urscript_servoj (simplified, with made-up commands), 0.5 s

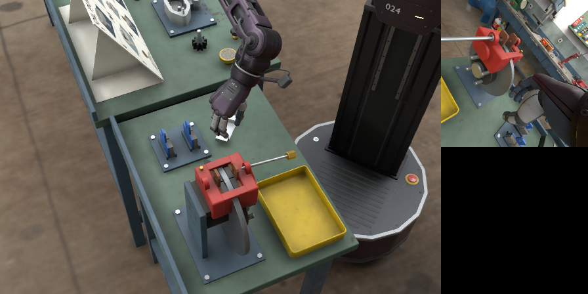R joints 99 56 -108 110 54 -70 81, 539 -234 985, 0 0 -100, 95 -31 0, 28, tips 13 19 105, 20 59 105, 6 59 105, -8 34 56, -18 33 50. Torso joints 680. Base. Camera 1209 114 1952, -51 -29 -81, -48 88 0
servoj([1.7354, 0.9697, -1.8843, 1.9125, 0.9464, -1.2145, 1.4214])
rq_move(167)
set_thumb([0.013, 0.019, 0.105])
set_index([0.020, 0.059, 0.105])
set_middle([0.006, 0.059, 0.105])
set_ring([-0.008, 0.034, 0.056])
set_little([-0.018, 0.033, 0.050])
set_torso([0.680])
set_base([0.000, 0.000, 0.0000])

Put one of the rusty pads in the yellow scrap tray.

servoj([1.9209, 0.5208, -2.0102, 1.2895, 1.2919, -1.2490, 1.3939])
set_index([0.020, 0.060, 0.105])
set_middle([0.006, 0.060, 0.105])
set_ring([-0.008, 0.034, 0.055])
set_little([-0.018, 0.033, 0.049])
set_torso([0.679])
set_base([0.000, 0.000, 0.0001])
